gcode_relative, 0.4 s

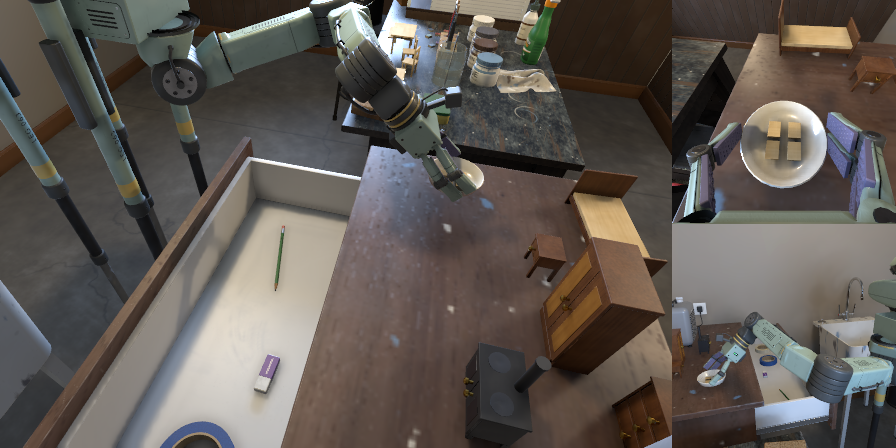R 840 -151 230, 72 10 -68, 14 -99 0, 98. Camera 738 -736 658, -13 68 -72, 97 23 4

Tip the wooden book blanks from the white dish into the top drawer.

G91 G1 X-58.0 Y-35.2 Z-2.1 A0.1 B-1.2 C4.6 S85.6
